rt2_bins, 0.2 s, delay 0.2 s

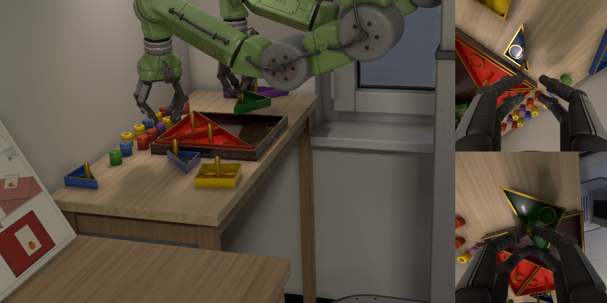R 441 -155 829, 1 0 -100, -97 25 -1, 4, tips 19 -12 146, 18 8 145, -18 5 146, -18 -5 146. L 516 133 854, 11 -14 -98, 78 62 0, 24, tips 18 20 147, 18 -20 147, -18 -20 147, -18 20 147. Base. Camera -202 1566 1340, 35 -87 -34, -94 -35 -6

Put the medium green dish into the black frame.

0 111 145 128 127 127 164 255 128 128 128 128 128 128 128 128 128 128 128 128 128 128 128 128 128 128 207 128 128 128 128 128 128 128 128 128 128 128 128 128 128 128
